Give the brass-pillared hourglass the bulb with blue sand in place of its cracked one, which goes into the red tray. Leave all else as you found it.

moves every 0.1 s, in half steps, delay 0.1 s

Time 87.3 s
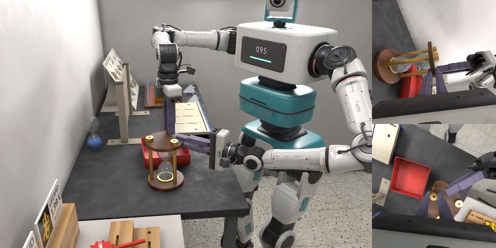C525 R486619492500600500546499411024e477551567 L493622485412500548500400500010e616598421

R498500500500392502500
R498500500500390500500
R498500500500398500511
R500500500500438502500
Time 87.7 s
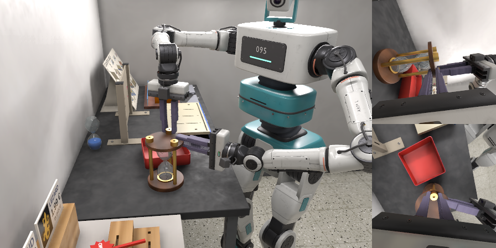C525 R486619493500600500596500473024e477552567 L493622485412500548500400500010e616598421

R500500500500478502500
hold
hold
hold
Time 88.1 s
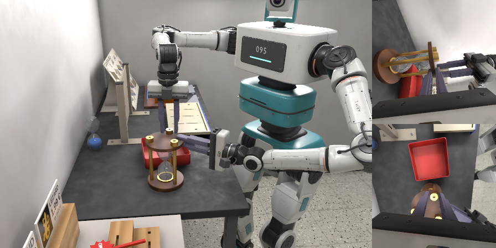C525 R486619493500600500600500492035e477552567 L493622485412500548500400500010e616598421

hold
hold
R500500500500546500500
R500500500500592500500
R500500500500608500500
